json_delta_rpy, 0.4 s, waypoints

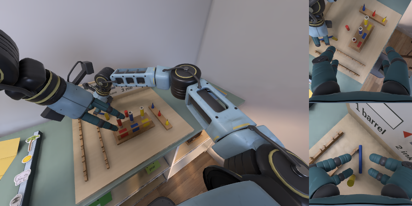R 632 6 69, 34 37 -87, 73 -68 -1, 33, tips 19 -24 109, 19 25 109, -19 24 109, -19 -24 109. L 394 -17 234, 23 -40 -89, -87 -50 0, 112, tips 18 65 131, 19 -65 131, -19 -65 131, -19 65 131. Base. Camera 127 -43 470, 64 -38 -67, -51 -86 0

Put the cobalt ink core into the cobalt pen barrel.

{"right": {"position": {"x": 5.2, "y": 4.6, "z": -10.8}, "rotation": {"roll": -0.3, "pitch": -0.5, "yaw": -0.7}, "grip": 0.30, "thumb": {"thumb_x": 0.0, "thumb_y": -0.1, "thumb_z": -0.2}, "index": {"index_x": 0.0, "index_y": 0.1, "index_z": -0.4}, "middle": {"middle_x": 0.0, "middle_y": 0.0, "middle_z": -0.2}, "ring": {"ring_x": 0.0, "ring_y": 0.0, "ring_z": -0.1}}, "left": {"position": {"x": -0.1, "y": -0.2, "z": 0.0}, "index": {"index_x": 0.0, "index_y": -0.1, "index_z": -0.1}, "middle": {"middle_x": 0.0, "middle_y": -0.1, "middle_z": -0.1}}}
